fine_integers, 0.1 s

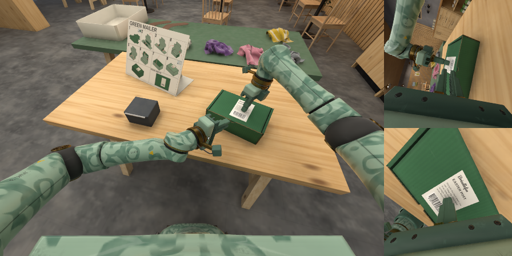R 588 -229 96, -7 16 -99, 61 -78 -16, 0. L 472 -119 138, 58 -78 -24, -20 15 -97, 8. Base. Head 0 53. Camera 163 0 528, 60 0 -80, 0 -100 0
58850,-22943,9555,-28136,-9591,172,0,47188,-11888,13757,-7779,20956,-16852,833,0,0,0,-6,9316

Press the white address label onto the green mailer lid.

58702,-22851,9795,-28110,-9599,204,2,47176,-11879,13780,-7770,20951,-16855,916,3,6,-1,-31,9300
